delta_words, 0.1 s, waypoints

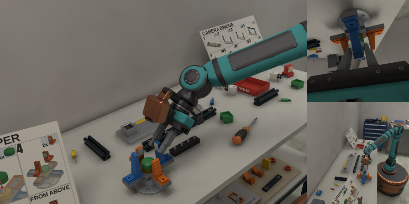R -33 506 672, -58 69 -44, 60 0 -80, 33. Camera 620, -4 47 88, 100 9 0

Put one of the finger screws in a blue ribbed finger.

R right 2 up 10 away 2 tipaway 1
